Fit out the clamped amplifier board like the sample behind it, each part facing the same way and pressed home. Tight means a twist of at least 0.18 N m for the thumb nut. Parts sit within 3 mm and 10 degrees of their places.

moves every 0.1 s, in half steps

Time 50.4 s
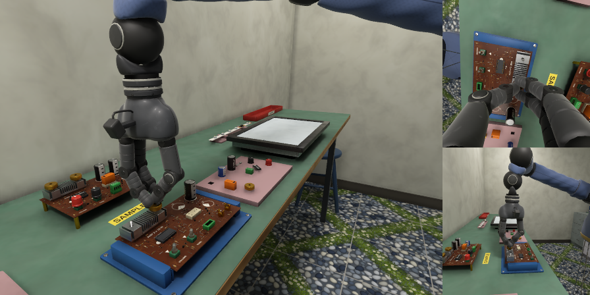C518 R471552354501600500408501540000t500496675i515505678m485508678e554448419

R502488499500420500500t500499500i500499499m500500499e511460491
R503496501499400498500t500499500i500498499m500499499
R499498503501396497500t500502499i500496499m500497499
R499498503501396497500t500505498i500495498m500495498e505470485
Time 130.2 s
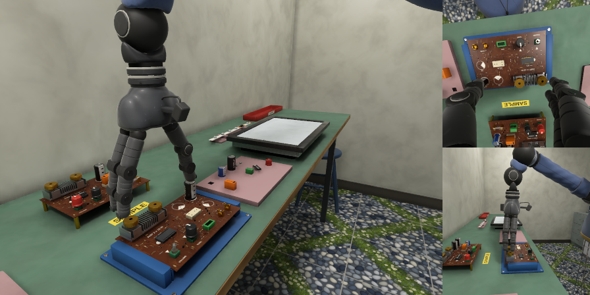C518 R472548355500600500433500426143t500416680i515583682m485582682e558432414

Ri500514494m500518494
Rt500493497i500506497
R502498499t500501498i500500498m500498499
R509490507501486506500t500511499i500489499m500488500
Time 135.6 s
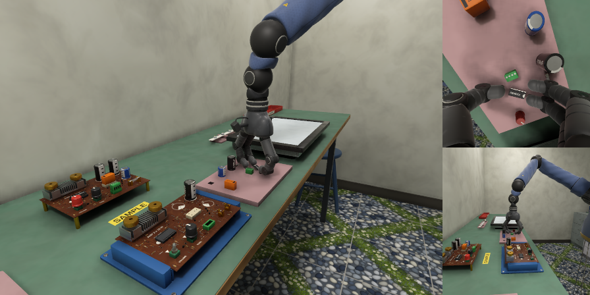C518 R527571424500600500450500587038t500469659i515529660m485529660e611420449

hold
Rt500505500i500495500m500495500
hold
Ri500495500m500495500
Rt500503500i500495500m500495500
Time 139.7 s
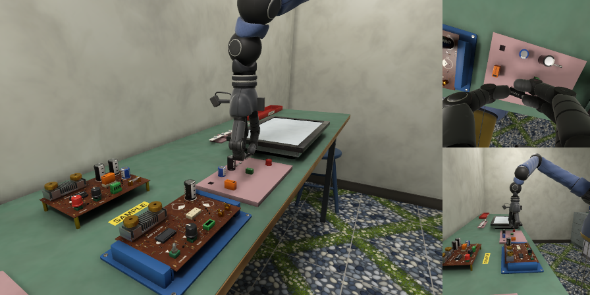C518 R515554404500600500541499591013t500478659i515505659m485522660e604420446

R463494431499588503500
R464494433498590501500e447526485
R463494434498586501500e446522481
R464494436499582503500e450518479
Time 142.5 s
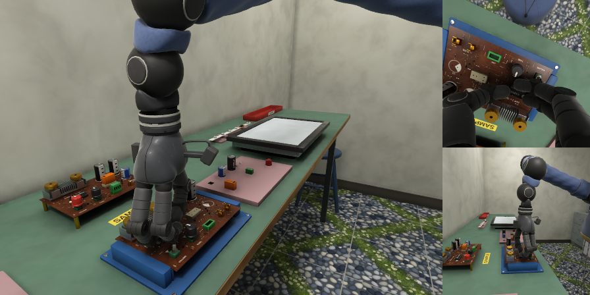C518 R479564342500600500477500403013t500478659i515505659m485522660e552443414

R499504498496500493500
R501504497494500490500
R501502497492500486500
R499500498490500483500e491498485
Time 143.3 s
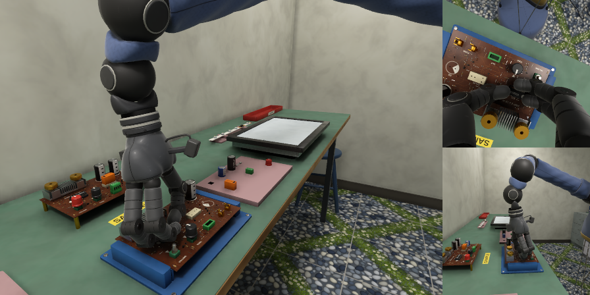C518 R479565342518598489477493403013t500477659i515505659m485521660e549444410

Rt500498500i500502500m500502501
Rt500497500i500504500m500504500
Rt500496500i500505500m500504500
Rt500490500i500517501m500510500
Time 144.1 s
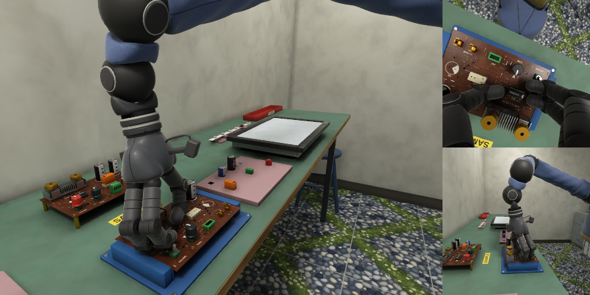C518 R479565342518598489477493403036t500469658i515526660m485529660e549444410

hold
Rt500501500
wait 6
R502492499
R502486499t500504500i500496500m500496500
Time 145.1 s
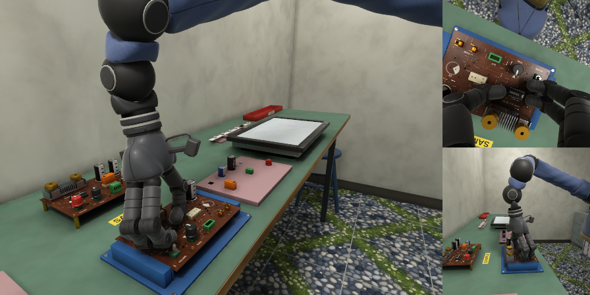C518 R479564342518598489477493403034t500471658i515527660m485527660e549444410

R502486499t500507500i500494500m500493500
R501492497501500502500t500505499i500496499m500496499
R496496489506500510500t500501500i500498500m500498500
R489498478512500521500t500502500i500496500m500495500e502480487
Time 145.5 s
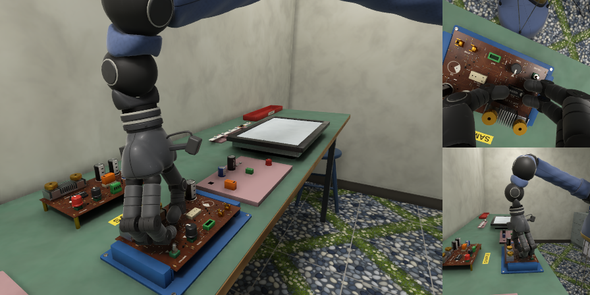C518 R478563341514599491477495403024t500476658i515523659m485522660e550443410

R486496473515500526500t500502501i500496501e500476481
R487496475514500524500t500503500i500496500
R492502484509500515500t500504500i500497500
R499506494t500506497i500495498m500494498
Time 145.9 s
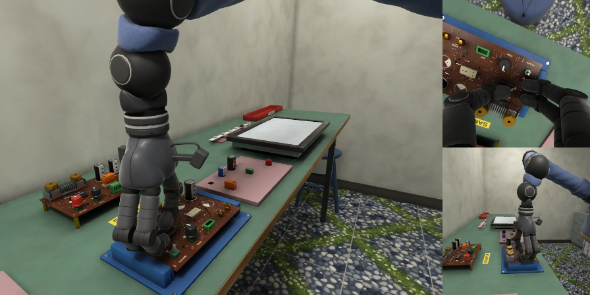C518 R476564337500600500477500403016t500480658i515518660m485518660e550438406

R502512499t500502500i500499500m500499500
R502514499t500504498i500496498m500496498
R501514497t500499502i500501501m500502501
R500518496t500498503
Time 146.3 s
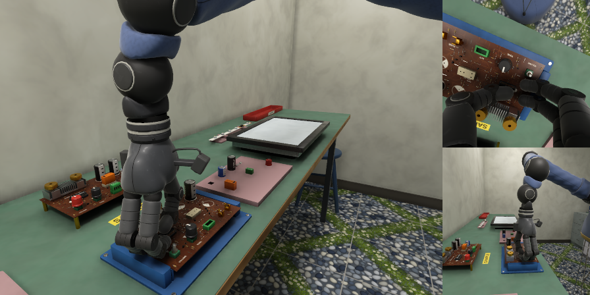C518 R476566337500600500477500403009t500484655i515516659m485515659e549440406

R500522496t500497505
R500528496t500496506m500502501
hold
Rt500495508i500501500
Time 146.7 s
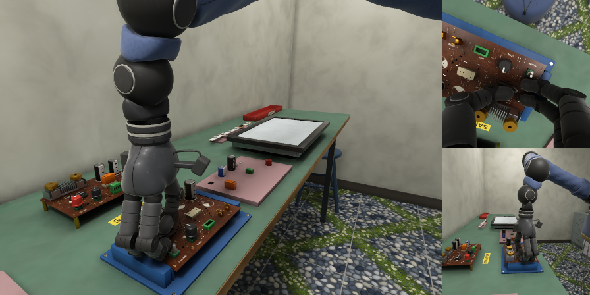C518 R476566338500600501477501403011t500484653i515517660m485517660e549440406

Rt500494509
Rt500494510
R500522493t500493511
R500510493t500492511
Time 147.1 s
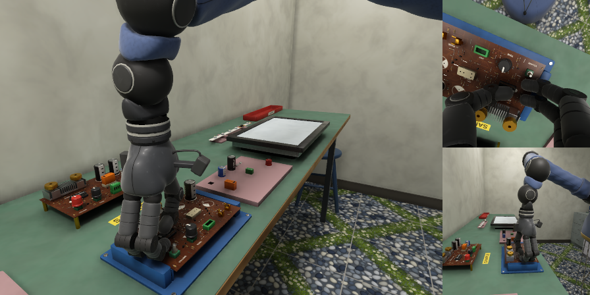C518 R476566337500600501477501403012t500483655i515518660m485518660e548440406

R501494495t500492512
R501472497t500492510
R504452502499498503500t500491508i500501500m500501500e521470511
R514432524499490514500t500495501e550452540
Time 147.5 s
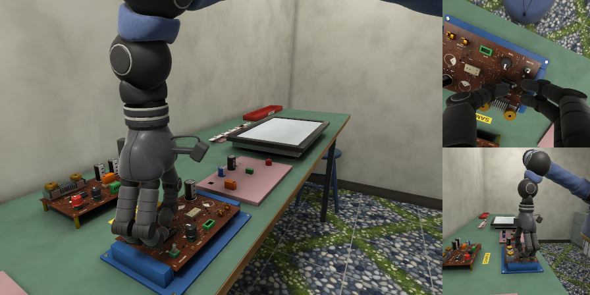C518 R476559337498600501478500402021t500474666i515518660m485518660e551437406

R528428551500482528500t500503495i500501500m500501500e583446576
R541448580506472541500t500505493
R549474597513466548500e618456604
R550490607519464547500t500502497e620462596
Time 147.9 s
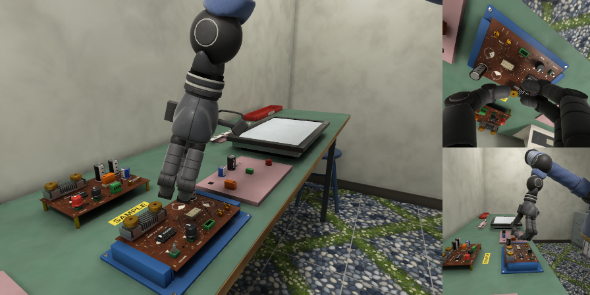C518 R483550355468595504498503400017t500479660i515519660m485519660e571425424

R554494612525464541500e617480590
R553498615530464526500e605496582
R549498617531464509500e593496565
R548500618532466495500e584496554
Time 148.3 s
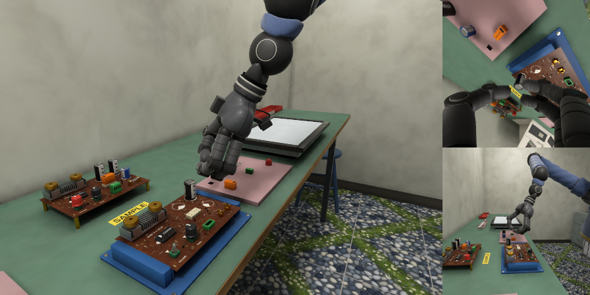C518 R493550380452587511523524406017t500479659i515519660m485519660e593422440

R549502617531466489500e583498548
R548504618528466485500e581498542
R548504618524466478500e575498536
R546508619516464465500e562502530
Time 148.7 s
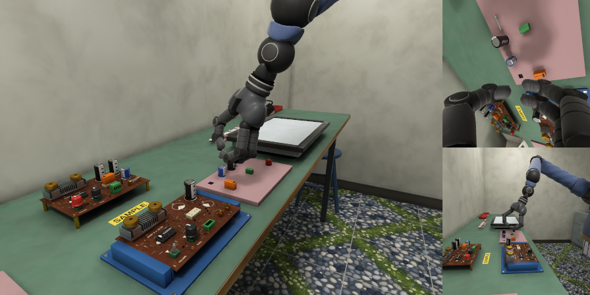C518 R504551405459590516549536421017t500479659i515519660m485519660e611421449

R543510619506464452500e541500517
R540512614496464446500e517504509
R536514607489466446500e491508501
R528518581486472457500e477524504
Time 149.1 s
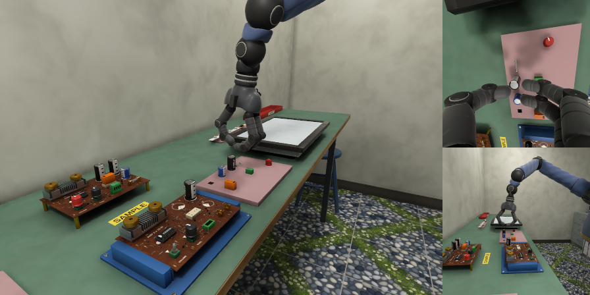C518 R513555429490599504577510437017t500479659i515519660m485519660e617421452

R519522554490480471500e473532509
R511516526495490484500
R504506507
hold
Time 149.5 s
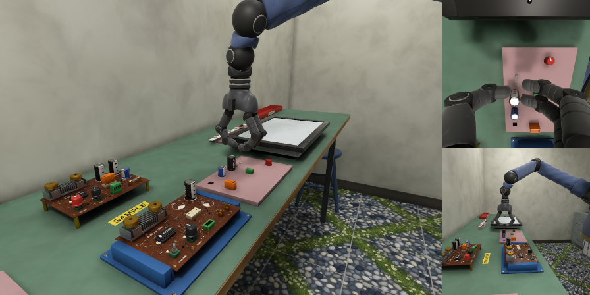C518 R515558434499600500581500442017t500479659i515519660m485519660e613425453

hold
R499496498500500500500
hold
R499502498
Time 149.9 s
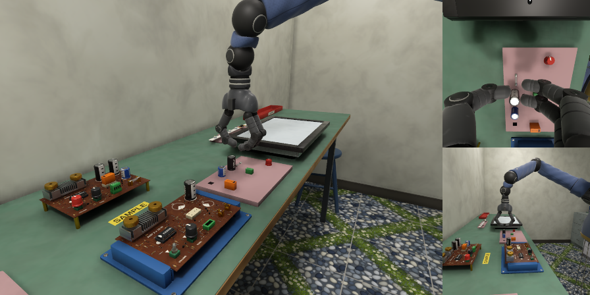C518 R515558434499600500581500442017t500479659i515519660m485519660e613425453

R499516498502494499500
R499530498502492499500
R499540498500494500500e489546521
R501544497e492562530
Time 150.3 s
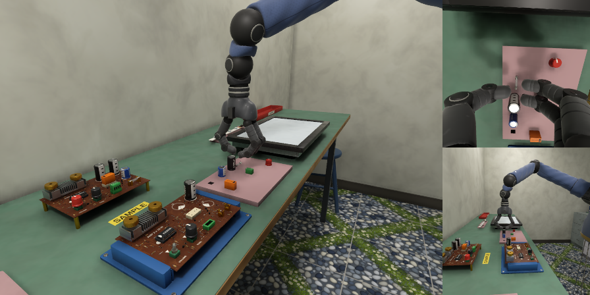C518 R515565434500600500584500445017t500479659i515519660m485519660e611429455

R502540499e494554525
R501532497
R500522496
R500512496
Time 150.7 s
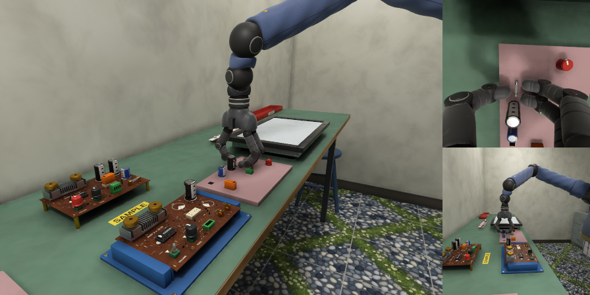C518 R515572434500600500584500445017t500479659i515519660m485519660e610437458

R501504497
hold
Rt500505500i500495500m500495500
hold
Ri500495500m500495500
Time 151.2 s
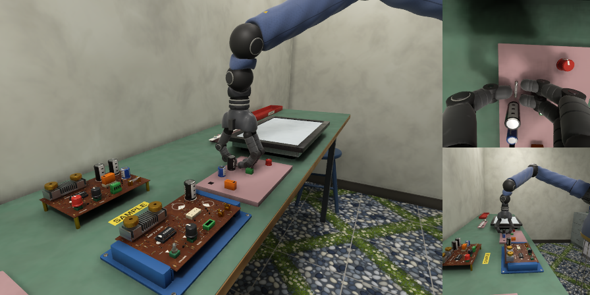C518 R515572434500600500584500445010t500483659i515516660m485515660e610437458

Rt500504500i500495500m500495500
Ri500495500m500495500
Rt500504500i500495500m500495500
Rt500504500i500495500m500495500
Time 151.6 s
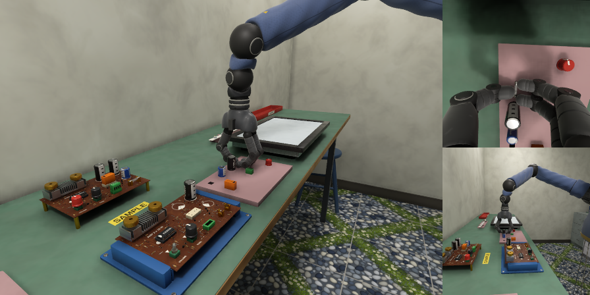C518 R515572434500600500584500445001t500487659i515510660m485510660e610437458

Rt500504500
Rt500500499i500499499m500500499
Rt500502497i500498498m500499498
R501498497
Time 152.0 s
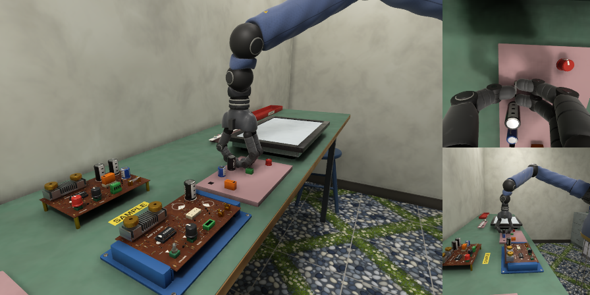C518 R515572434500600500584500445000t500487659i515509660m485509660e610437458

R501490497t500503498i500497499m500497499
R501480497t500503499
R499470498
R499464498
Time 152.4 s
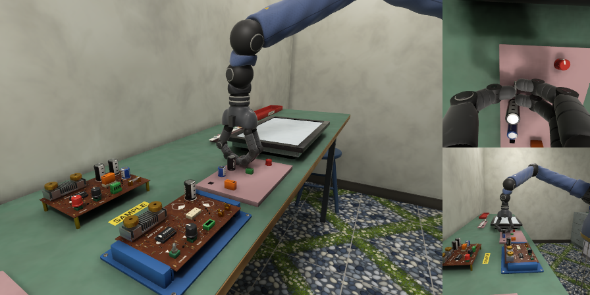C518 R515569434500600500584500445000t500487658i515508660m485509660e611436458

R501458497
R501452497
R501452497e504474488
R499460498
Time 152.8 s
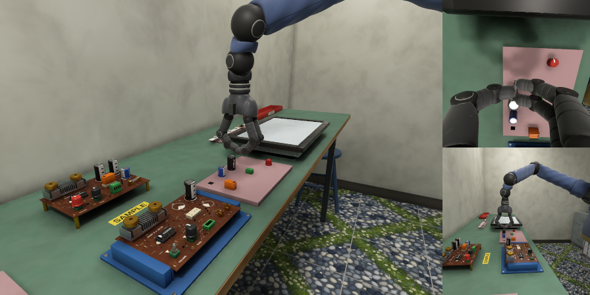C518 R515560434499600500584500445000t500487659i515508660m485509660e613430456

R498478497
R501492497
hold
hold
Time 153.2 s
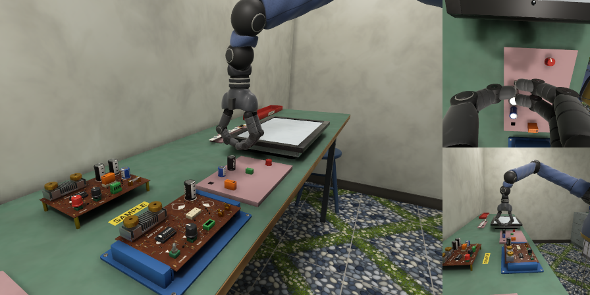C518 R515557434500600500584500445000t500487659i515508660m485509660e614429455

R496480477
R493464453
R488460421
R483470398
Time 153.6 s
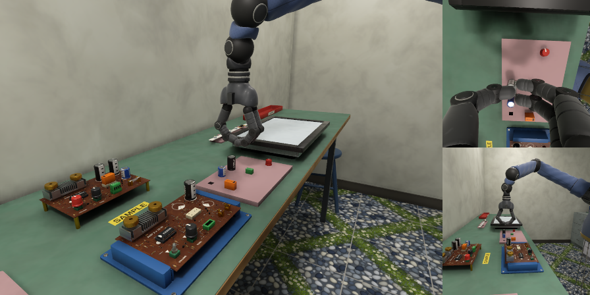C518 R514552426499600500584500445000t500487659i515508660m485509660e612426453

R479482384501498497500e448486468
R480490381e443488464
R479496380500498500500e442494465
R481498379e440500466
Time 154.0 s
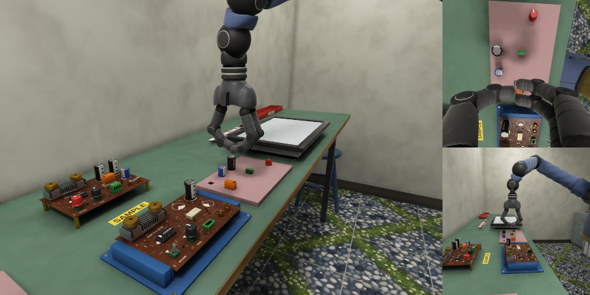C518 R509550402500600501584500446000t500487659i515508660m485509660e600423445

R481504379e436504464
R479508380e432508461
R479514380497498499500e430512458
R480520386
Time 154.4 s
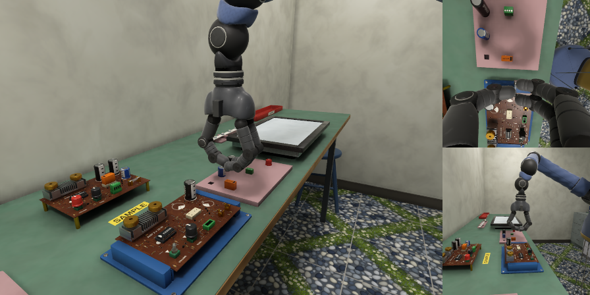C518 R505551377500600500585500447000t500487659i515508660m485509660e586423435

R483532398
R487542417
R493544450
R498538480
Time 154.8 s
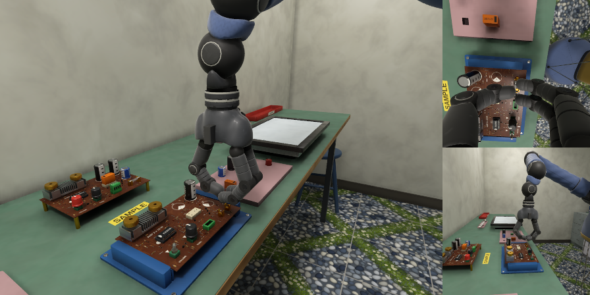C518 R502560360501600500585499447000t500487659i515508660m485509660e573428428

R502522496
R502508499501498502500
hold
hold
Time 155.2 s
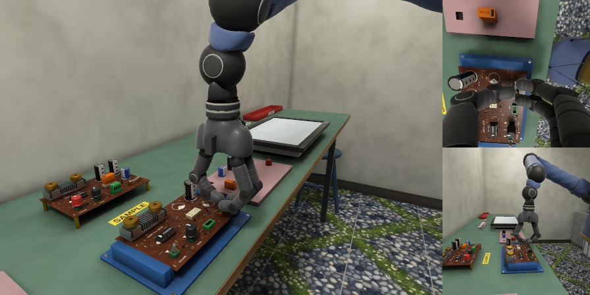C518 R502563360500600500585500448000t500487659i515508660m485509660e572430429

hold
hold
R501500495
Rt500502499i500498499m500498499
R501500495t500501500i500499500m500499500
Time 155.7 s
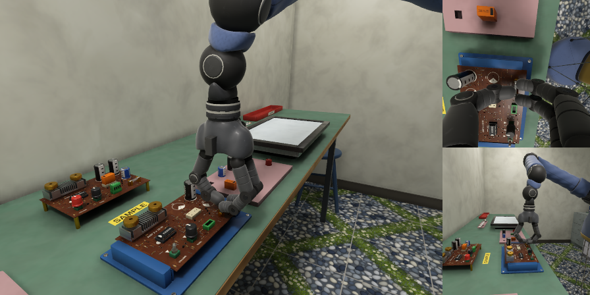C518 R503563359500600500585500448000t500487659i515508660m485509660e572431429

Rt500499500i500501500m500501500
Rt500498500i500502500m500502500
R501498497t500496500i500504500m500504500
Rt500494500i500509500m500508500
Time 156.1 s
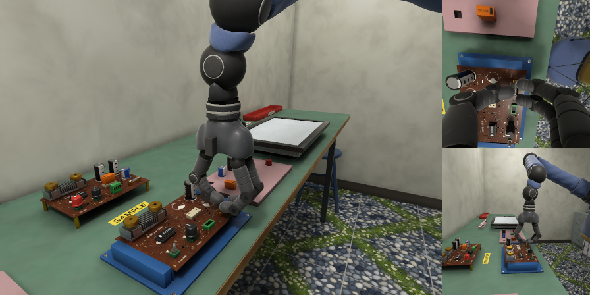C518 R503563359500600500585500448002t500485659i515510660m485510660e572431429

hold
Ri500505500m500505500
hold
hold
hold
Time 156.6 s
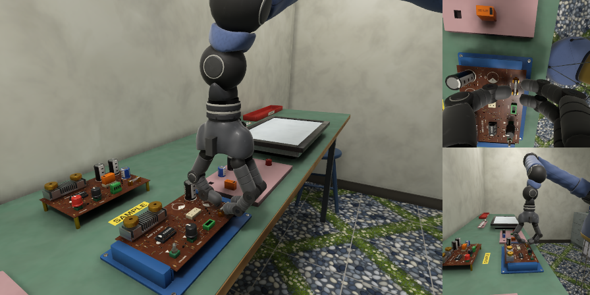C518 R503563359500600500585500448014t500480659i515517660m485517660e572431429

hold
R501492497e503496501
R501486497e505492501
R508488493e507494503
R515494491e506500506
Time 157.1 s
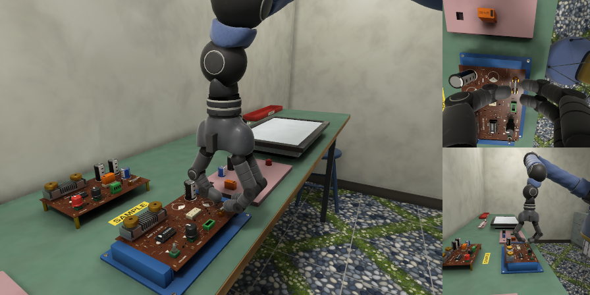C518 R503562359500600500585500448014t500480659i515517660m485517660e572429428

R519498489500500500500e507500508
R517498490e506500506
R511504491e501504506
R504508495e497512507
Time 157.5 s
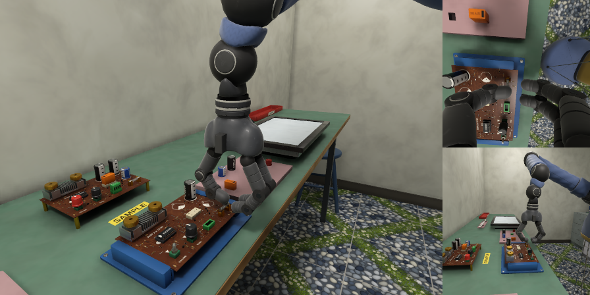C518 R507562357500600500585500448014t500480659i515517660m485517660e573429429

R501510497e496510505
R499510498e496512505
R499510498500500500500e495512503
R501514497t500500501e495512503
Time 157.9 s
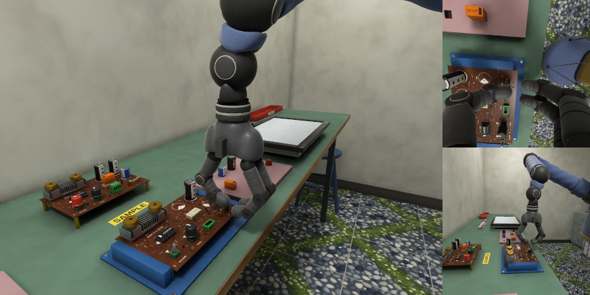C518 R507564358500600500585500448013t500482657i515517660m485517660e572430429

R501518497e493516504
R502520496t500499503e493516504
R502518496t500498504
Rt500497505
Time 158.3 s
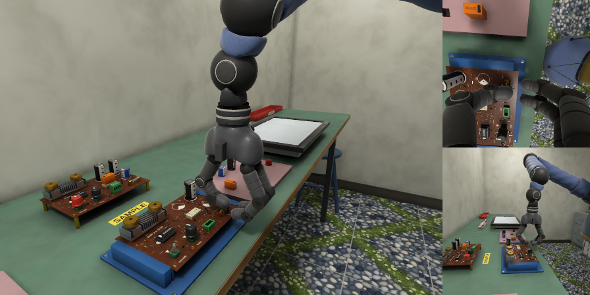C518 R506565358499600500585501447011t500483655i515517660m485517660e572431429

Rt500496506
hold
R502510496t500495507
R502502496
R502492496t500495508
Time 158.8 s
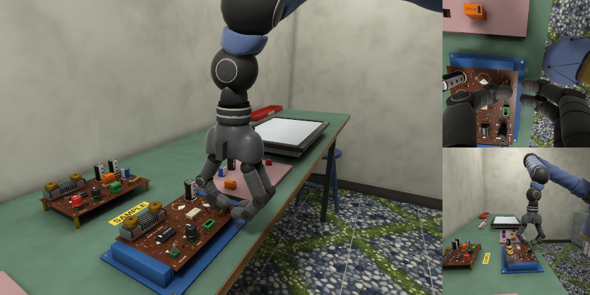C518 R507564357499600500585501448012t500482658i515517660m485517660e572431429

R502474496t500494507
R503454493
R514432485t500499500
R530424473t500503496e531452493
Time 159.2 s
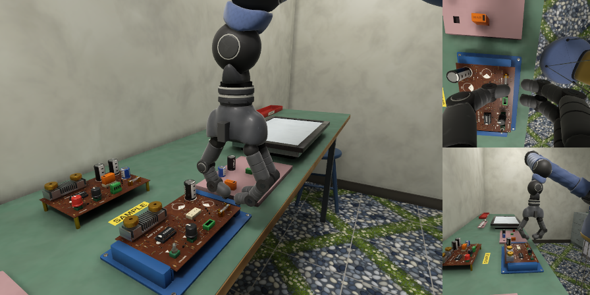C518 R508554356500600500585500448017t500478663i515517660m485517660e575426429

R546444461t500503495e524460493
R549472454e510480494
R534492468e502496499
Re499502503
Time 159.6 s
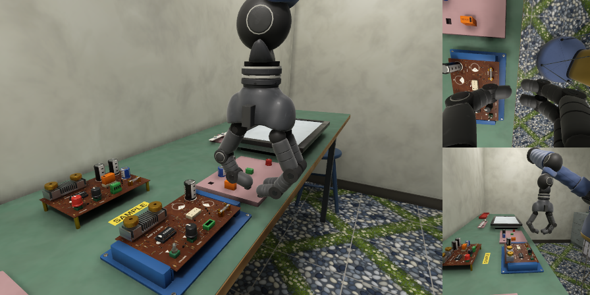C518 R517549349500600500585500448014t500481659i515517660m485517660e579420427

hold
hold
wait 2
R500498496
hold
